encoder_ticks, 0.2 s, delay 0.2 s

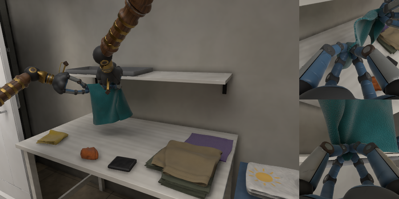R joints 49 99 -128 123 0 -37 59, 717 -142 350, 70 39 -60, 3 82 57, 5, tips 0 -10 177, 10 0 178, -2 15 177, -20 -1 178. L joints 23 -2 -25 118 43 -64 102, 686 40 318, 66 -64 -39, -19 -64 74, 2, tips 0 10 180, 14 -3 181, 2 -11 180, -11 3 182. Torso joints 543. Base. Camera -153 -836 545, 85 46 -25, 47 -88 -3
2609,3175,592,3449,2049,1632,2721,5,0,-10,177,10,0,178,-2,15,177,-20,-1,178,2304,2026,1768,3395,2534,1320,3204,2,0,10,180,14,-3,181,2,-11,180,-11,3,182,543,0,0,2048

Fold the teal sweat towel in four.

2658,3103,601,3377,1909,1796,2697,0,0,2,170,-10,0,164,0,-5,165,3,0,165,2299,2076,1767,3429,2506,1222,3286,0,0,-9,169,-14,0,163,0,15,163,18,0,163,546,0,0,2048
